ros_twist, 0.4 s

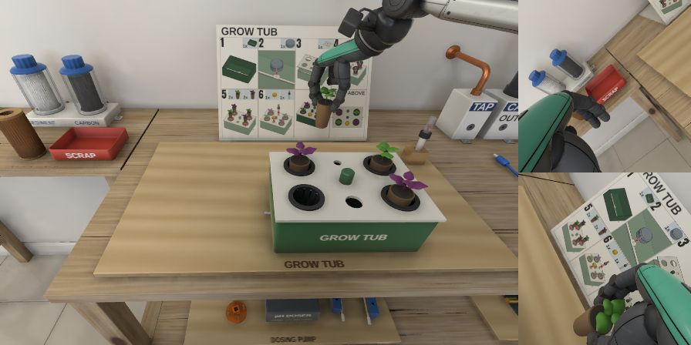R 680 -207 161, 1 0 -100, 88 48 1, 30, tips 15 22 124, 25 67 126, 6 67 125, -10 40 59, -21 40 53. L 458 381 232, 0 1 -100, -99 17 0, 68, tips 15 -5 124, 24 -88 126, 6 -88 125, -10 -40 66, -22 -39 59. Base. Head -6 29. Camera 174 -9 390, 77 -9 -63, -10 -100 2

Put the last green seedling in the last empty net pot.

right_twist: {linear: {x: -0.175, y: 0.069, z: 0.115}, angular: {x: 0.00, y: 0.01, z: 0.06}}
right_gripper: {position: 0.015}
right_thumb: {thumb_x: 0.000, thumb_y: 0.000, thumb_z: 0.000}
right_index: {index_x: 0.000, index_y: 0.000, index_z: 0.000}
right_middle: {middle_x: 0.000, middle_y: 0.000, middle_z: 0.000}
right_ring: {ring_x: 0.000, ring_y: 0.002, ring_z: -0.003}
right_little: {little_x: -0.001, little_y: 0.004, little_z: -0.004}
left_twist: {linear: {x: 0.000, y: 0.000, z: 0.000}, angular: {x: 0.00, y: 0.00, z: 0.00}}
left_gripper: {position: 0.068}
left_thumb: {thumb_x: 0.000, thumb_y: 0.000, thumb_z: 0.000}
left_index: {index_x: 0.000, index_y: 0.000, index_z: 0.000}
left_middle: {middle_x: 0.000, middle_y: 0.000, middle_z: 0.000}
left_ring: {ring_x: 0.000, ring_y: 0.000, ring_z: 0.000}
left_little: {little_x: 0.000, little_y: 0.000, little_z: 0.000}
cmd_vel: {linear: {x: 0.000, y: 0.000}, angular: {z: 0.000}}
head: {pan: 0.00, tilt: 0.00}
